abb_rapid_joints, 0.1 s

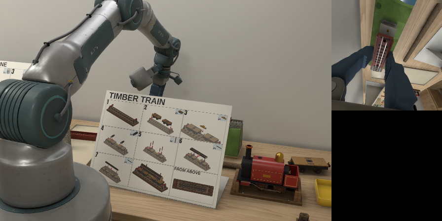R joints -12 59 60 15 63 -101, 719 203 967, -7 23 -97, -96 -27 0, 32. Torso joints 260. Base. Camera -391 -608 1439, 78 53 -33, 56 -83 1
MoveAbsJ [-11.8,59.3,59.9,15.5,62.5,-101.3], vmax, fine, tool0;
g_MoveTo 32.5;
Set_torso [259.8];
Set_base [0.0,0.0,0.0];

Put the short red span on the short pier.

MoveAbsJ [-11.8,59.5,60.1,15.5,62.0,-101.4], vmax, fine, tool0;
g_MoveTo 0.4;
Set_base [0.1,-0.1,0.0];
